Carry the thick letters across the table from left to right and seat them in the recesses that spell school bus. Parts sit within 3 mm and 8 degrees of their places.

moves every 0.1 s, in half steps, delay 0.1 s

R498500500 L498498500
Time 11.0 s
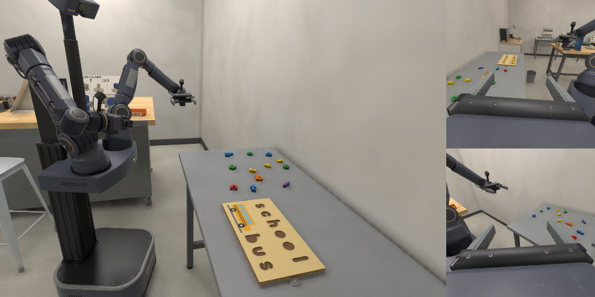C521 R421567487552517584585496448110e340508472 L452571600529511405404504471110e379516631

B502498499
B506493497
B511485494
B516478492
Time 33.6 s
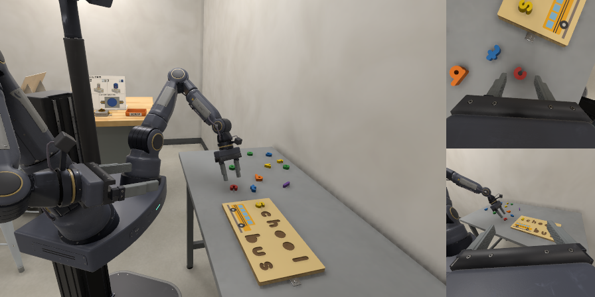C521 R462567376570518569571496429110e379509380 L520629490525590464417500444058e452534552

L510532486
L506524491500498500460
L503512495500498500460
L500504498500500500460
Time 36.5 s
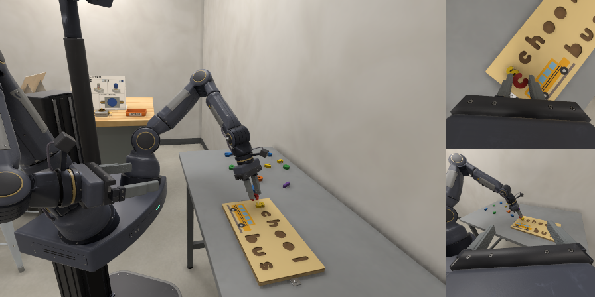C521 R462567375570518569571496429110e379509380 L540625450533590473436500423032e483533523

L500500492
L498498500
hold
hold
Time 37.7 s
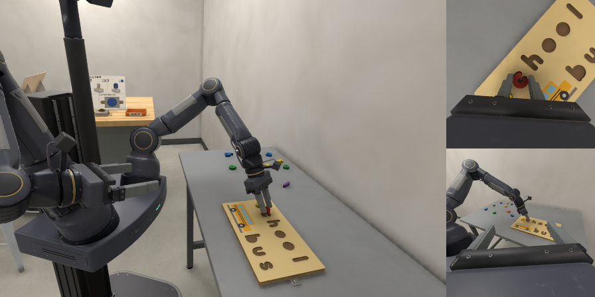C521 R462567375570518569571496429110e379509380 L549631440535590473439500421032e493540514

L500510500
L502506498
L500508498
L498510500
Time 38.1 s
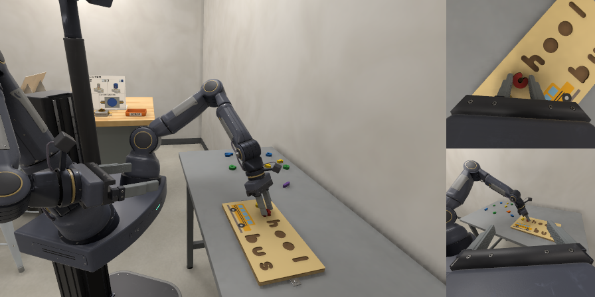C521 R462567375570518569571496429110e379509380 L550633440535590474439500421032e495541514

hold
hold
L498506500
hold
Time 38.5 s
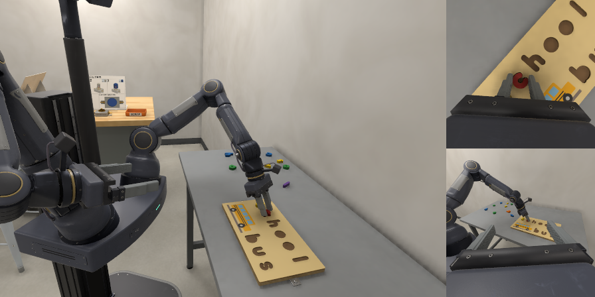C521 R462567375570518569571496429110e379509380 L550634440535590473439500421032e495541513

L498504500500500500514
L498504500500500500508
hold
hold
L498498500
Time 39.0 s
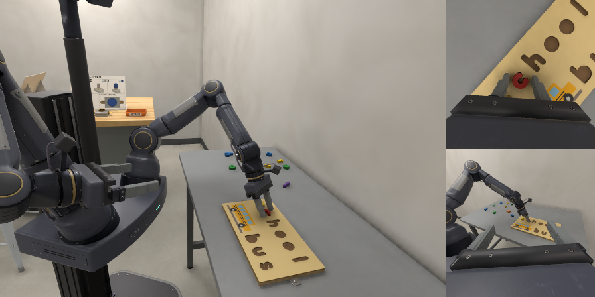C521 R462567375570518569571496429110e379509380 L550635440535590473439500421040e495541513

hold
L498494502
L496474509
L492452522500498500516
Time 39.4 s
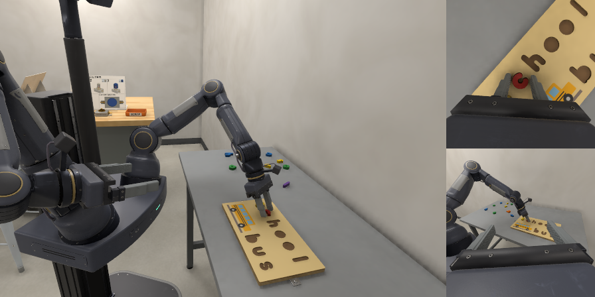C521 R462567375570518569571496429110e379509380 L550633441535590473439500421040e494540514

L485448552500494500500
L477456582500488500500
L473470595500484500500
L473478603500484500500
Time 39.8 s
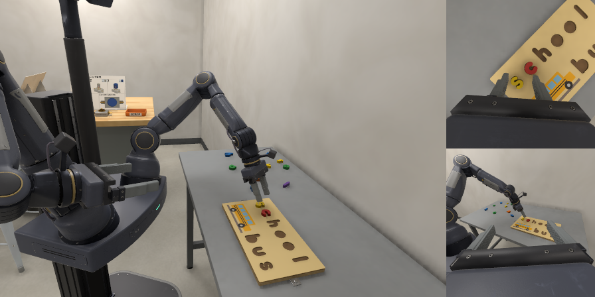C521 R462567375570517569571496429110e379509380 L546624453537590476444500417056e486534521

L477486602500484500500
L479488606500484502500
L481490605500484502500
L483494605500484500500
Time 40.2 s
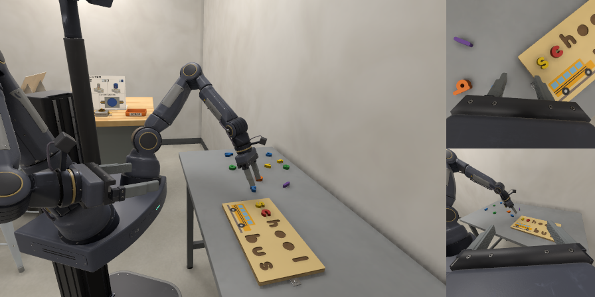C521 R462567375570518569571496429110e379509380 L541621476539590480455500411056e471527530

L486496607500484500500
L486496609500484500500
L484496607500484500500
L479498606500482500500
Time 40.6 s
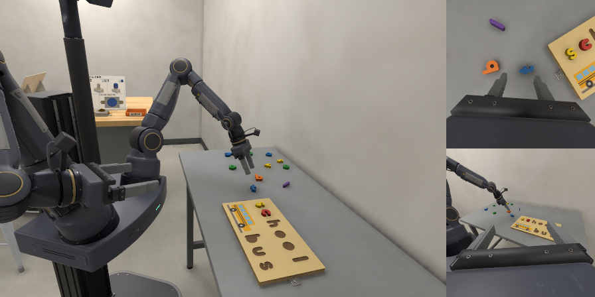C521 R462567376570518569571496429110e379509380 L538620499541590485466500406056e458523535

L475500603502484500500
L471500605502484500500
L469500604500484500500
L464502602500482500500e456498514
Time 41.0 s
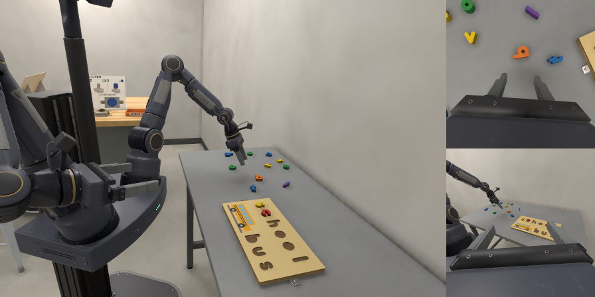C521 R462567376570517569571496429110e379509380 L533620521543590490478500402056e448520537

L462502601500484500500e454508525
L462504599500484500500e451516534
L460506601500484500500e453520533
L460508599502484500500e458518526
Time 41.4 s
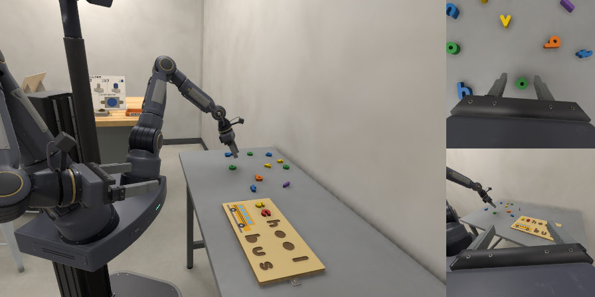C521 R462567376570518569571496429110e379508380 L525621543544590495490500400056e437522543

L460508599502482500500e463516521
L461508597500484500500e469516520
L459510597500484502500e471520520
L462510589500484502500e473522521
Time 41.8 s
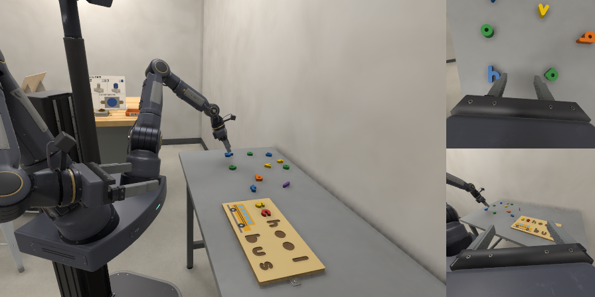C521 R462567376570518569571496429110e379508380 L516623565544590501502500400056e429526548

L469508573500486500500e479518518
L476506555500490500500
L488504531
L496500509
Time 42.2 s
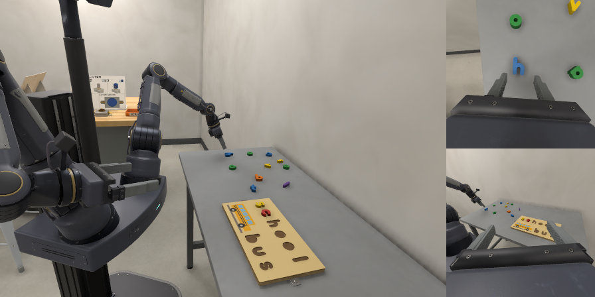C521 R462567376570518569571496429110e379508380 L510625580543590504511499401056e424530552

L500498500502500500500
hold
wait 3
L500498498
L501498496
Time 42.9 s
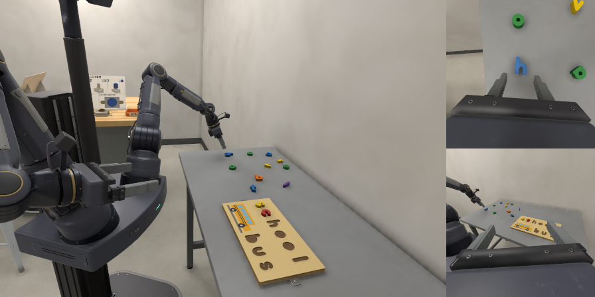C521 R462567376570518569571496429110e379508380 L510625580544590505511500401056e424530552

hold
hold
hold
L509514502
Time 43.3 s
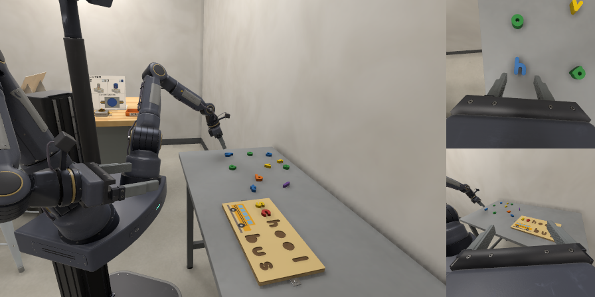C521 R462567376570518569571496429110e379508380 L510625580544590505511500401056e424530552

L519530503
L523540504
L521540502
L516532501
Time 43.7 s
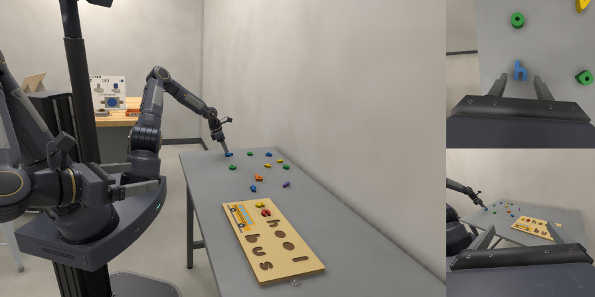C521 R462567376570518569571496429110e379508380 L515633581543590505511500401056e429535557

L512522500500500500460
L506512499500500500460
L502504500500500500460
L498500500500500500460
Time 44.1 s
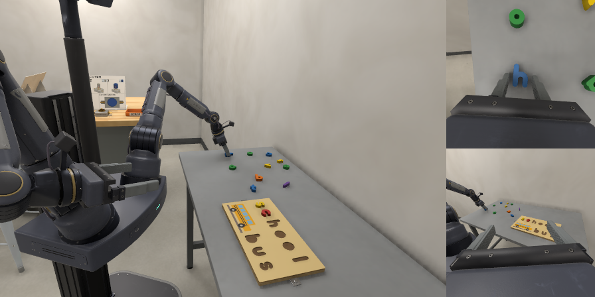C521 R462567376570518569571496429110e379508380 L517636581543590505511500401039e431538559

L498498498500500500468
hold
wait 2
L500496500
L500486500
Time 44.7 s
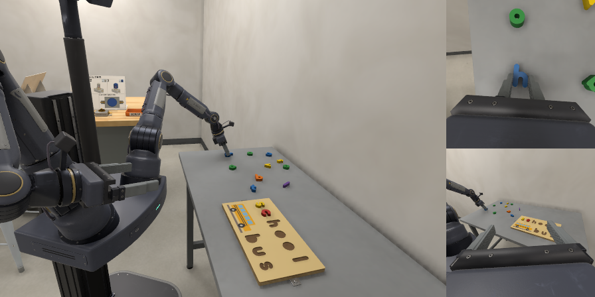C521 R462567376570518569571496429110e379508380 L517636581543590505511500401031e431538559

L500470498
L500450498
L500440498
L498460498
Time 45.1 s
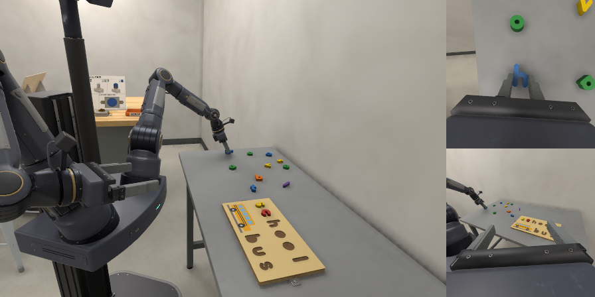C521 R462567376570518569571496429110e379508380 L517630581543590505511500401031e429535557

L500482498
L500498500
hold
hold
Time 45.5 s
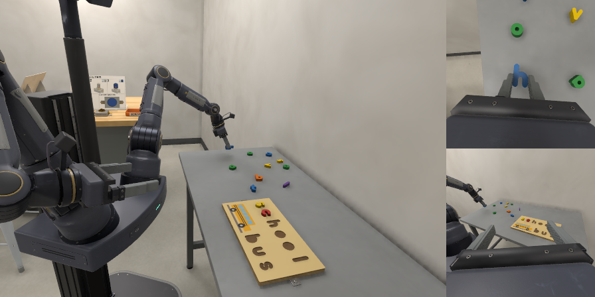C521 R462567376570518569571496429110e379508380 L517625581543590505511500401031e428533555

L500498498
L503496485
L509494462
L514494434502498500500
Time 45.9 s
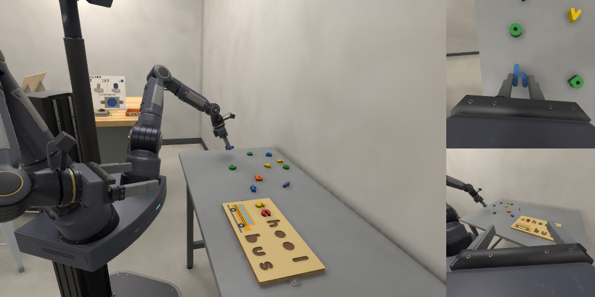C521 R462567376570518569571496429110e379508380 L517625579543590504511500401031e428532554

L520492413
L525490404500498500500
L525492397498496500500
L525492397
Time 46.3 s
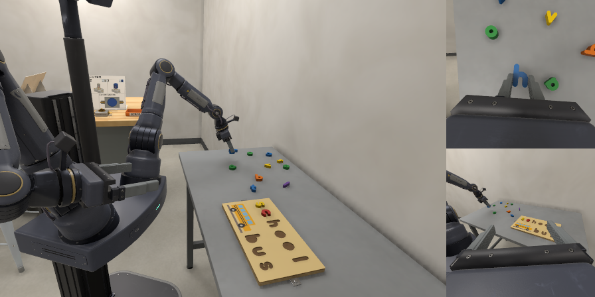C521 R462567376570518569571496429110e379508380 L522624560543590506513500401031e434525547

L526492401500498500500
L526494399500496500500
L526496399
L524496402500496500500
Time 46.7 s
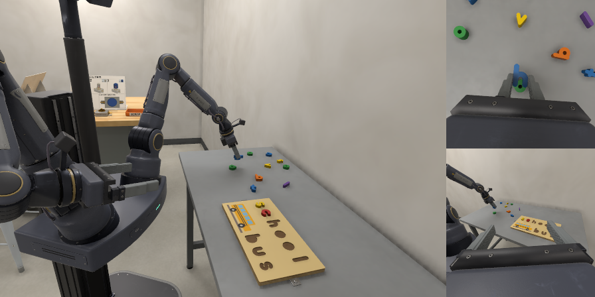C521 R462567376570518569571496429110e379508380 L529622535543590507516500401031e445519536

L526496399
L523496398500496500500
L521498396
L518498399498496498500
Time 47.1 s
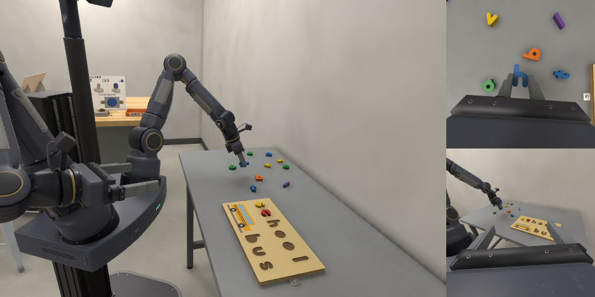C521 R462567376570518569571496429110e379508380 L534622516543590508518501402031e451519534

L516500399
L511500398500498500500
L507500397500496500500
L507500395e567526475
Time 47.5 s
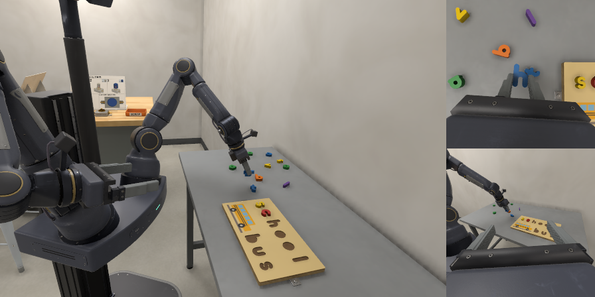C521 R462567376570518569571496429110e379508380 L537622494543590509520500402031e463522531

L505502395500496500500e569530469
L503502396
L505502397500498500500
L505504395498496500500
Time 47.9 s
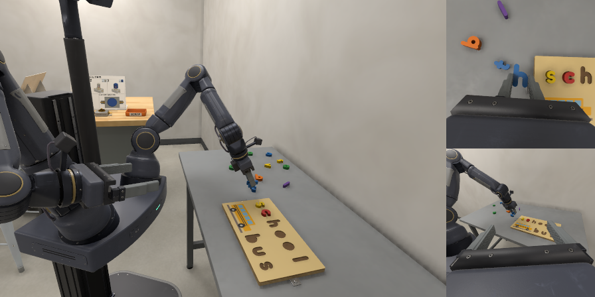C521 R462567375570518569571496429110e379509380 L539623471543590510522500403031e478528524

L505506399
L505504397500498498500
L507506397500498498500e551534425
L509506399500496498500e546538422
